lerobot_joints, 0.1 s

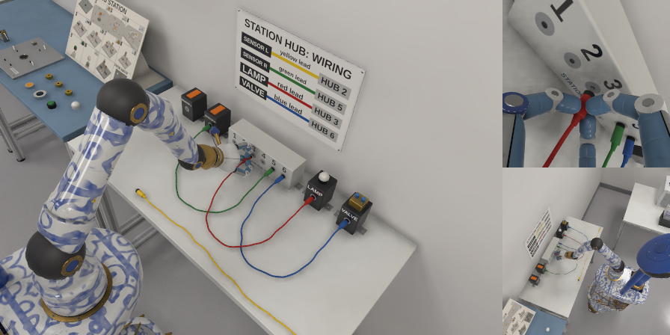R joints -5 36 0 119 18 -32 51, 663 18 50, 83 -8 -56, 19 -89 41, 9, tips 0 -15 132, 8 4 132, -11 8 133. Torso joints 537. Base. Camera -17 -563 970, 53 43 -73, 68 -73 6
{"j1.pos": -5.4, "j2.pos": 36.1, "j3.pos": 0.1, "j4.pos": 118.8, "j5.pos": 17.7, "j6.pos": -31.7, "j7.pos": 51.1, "grip.pos": 6, "thumb_x.pos": 0.0, "thumb_y.pos": -14.9, "thumb_z.pos": 131.8, "index_x.pos": 8.1, "index_y.pos": 3.8, "index_z.pos": 132.2, "middle_x.pos": -11.0, "middle_y.pos": 8.3, "middle_z.pos": 132.8, "t1.pos": 537.4, "forward.pos": 0.0, "left.pos": 0.0, "turn_left.pos": 0.0}

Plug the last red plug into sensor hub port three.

{"j1.pos": -4.8, "j2.pos": 37.2, "j3.pos": 0.6, "j4.pos": 118.3, "j5.pos": 16.8, "j6.pos": -33.8, "j7.pos": 51.9, "grip.pos": 0, "thumb_x.pos": -1.0, "thumb_y.pos": 1.1, "thumb_z.pos": 117.8, "index_x.pos": 6.0, "index_y.pos": 3.0, "index_z.pos": 131.9, "middle_x.pos": 4.3, "middle_y.pos": -10.3, "middle_z.pos": 112.3, "t1.pos": 537.4, "forward.pos": 0.0, "left.pos": 0.0, "turn_left.pos": 0.0}
